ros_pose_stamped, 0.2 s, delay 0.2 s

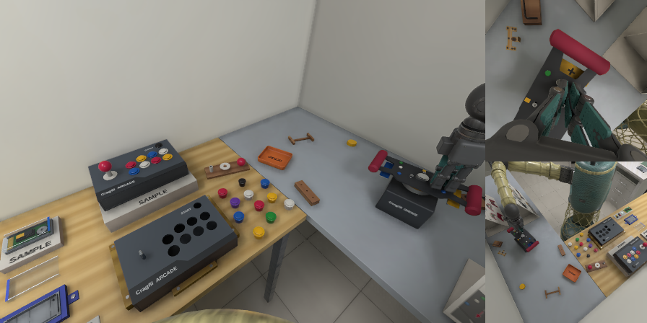R 697 -348 153, -1 -12 -99, -99 14 0, 8. Base. Camera 130 28 575, 71 26 -65, 34 -94 0
pose: {position: {x: 0.6970, y: -0.3479, z: 0.1532}, orientation: {x: 0.654, y: -0.754, z: 0.041, w: 0.044}}
gripper: {position: 0.0077}
base: {forward: 0.0000, left: 0.0000, turn_left: 0.000}

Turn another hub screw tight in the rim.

pose: {position: {x: 0.6852, y: -0.3414, z: 0.1537}, orientation: {x: 0.346, y: -0.936, z: 0.023, w: 0.055}}
gripper: {position: 0.0063}
